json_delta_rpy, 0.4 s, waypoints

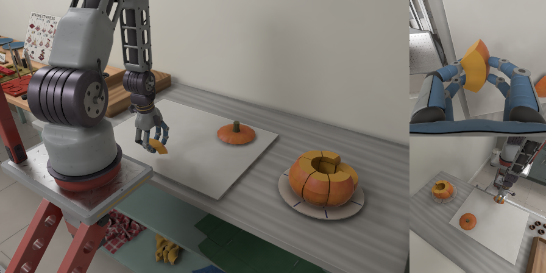R 527 99 86, 13 0 -99, 99 -5 13, 32, tips 18 -22 145, 18 26 146, -18 26 146, -18 -23 146. Base. Camera -193 -627 751, 69 49 -54, 57 -82 -2

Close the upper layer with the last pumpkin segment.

{"arm": {"position": {"x": 48.4, "y": -133.8, "z": 49.3}, "rotation": {"roll": 0.8, "pitch": -0.4, "yaw": -11.5}, "grip": 0.14, "thumb": {"thumb_x": 0.1, "thumb_y": 9.8, "thumb_z": -2.8}, "index": {"index_x": 0.0, "index_y": -19.2, "index_z": -6.2}, "middle": {"middle_x": 0.0, "middle_y": -18.9, "middle_z": -5.8}, "ring": {"ring_x": 0.0, "ring_y": 17.2, "ring_z": -5.7}}}
